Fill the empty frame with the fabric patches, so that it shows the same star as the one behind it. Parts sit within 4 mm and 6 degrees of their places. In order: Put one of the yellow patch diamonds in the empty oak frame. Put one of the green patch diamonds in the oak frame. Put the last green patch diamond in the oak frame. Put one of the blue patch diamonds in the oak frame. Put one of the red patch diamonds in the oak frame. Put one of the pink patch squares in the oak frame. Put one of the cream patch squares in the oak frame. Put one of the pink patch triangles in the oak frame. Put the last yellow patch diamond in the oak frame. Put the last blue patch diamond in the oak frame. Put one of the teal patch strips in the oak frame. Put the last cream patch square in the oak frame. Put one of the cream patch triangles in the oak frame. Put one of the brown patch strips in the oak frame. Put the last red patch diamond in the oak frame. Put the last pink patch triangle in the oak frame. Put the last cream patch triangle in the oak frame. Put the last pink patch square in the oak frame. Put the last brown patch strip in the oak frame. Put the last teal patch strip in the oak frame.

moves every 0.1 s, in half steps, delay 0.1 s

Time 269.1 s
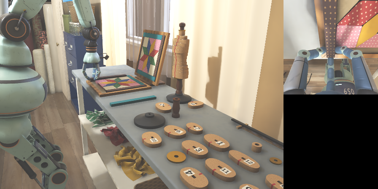C519 R427588579497600498494498400027t500478646i519511646m483510646e406444559

Rt500493500i506504500m493504500
Ri505503501m494504501
Rm495503501
Ri502501501
hold
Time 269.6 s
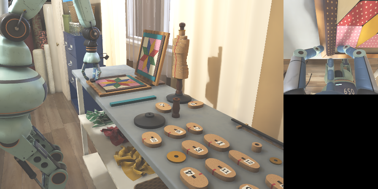C519 R427588579497600498494498400042t500471646i524514646m475514646e406444559

hold
R500490500
R504480500500498500500
R520474507500494500500
R541474519500490498500
R559484526500488498500
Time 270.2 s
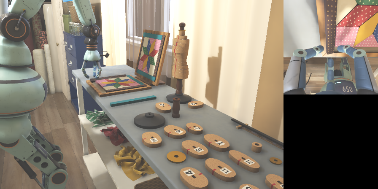C519 R429584579497600498496498400042t500471646i525515646m475514646e404442558

R569494530500488498500
R563502526500490498500
R549504522500492496500
R531506515
R516510507
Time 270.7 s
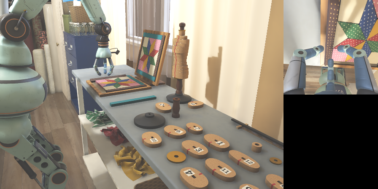C519 R445582586500600498506498400043t500471646i525515646m475514646e409446559

R508514500
R502516496
R500514496
R502508496
R502504496
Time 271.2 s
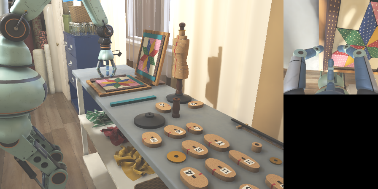C519 R447586587500600498507498400043t500471646i525515646m475514646e411449560

R502504496
R502504496
R502504496
R502504496
R502504496
